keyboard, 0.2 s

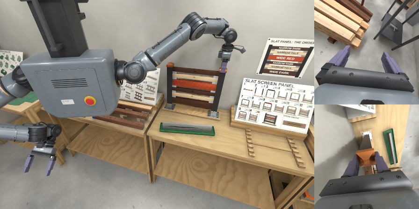R 419 441 990, 0 100 0, -34 0 -94, 47. L -623 709 447, -19 59 -79, -97 -22 8, 94. Base. Camera 840, -2 58 81, 100 4 0

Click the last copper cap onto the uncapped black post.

R> r5 x9
